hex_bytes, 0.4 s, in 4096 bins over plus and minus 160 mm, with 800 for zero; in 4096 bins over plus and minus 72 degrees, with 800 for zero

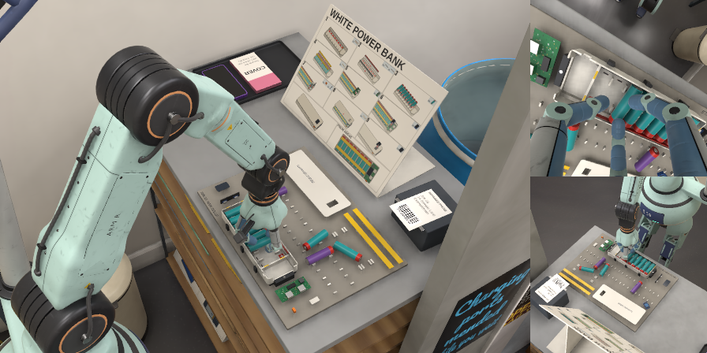R -4 1007 719, 0 100 0, -50 0 87, 29, tips 0 -22 146, 19 12 147, -20 11 147. Base. Camera 1062, 0 74 67, 100 0 0

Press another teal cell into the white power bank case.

803807890800800800CDD8008008008008008008107FF800800800800
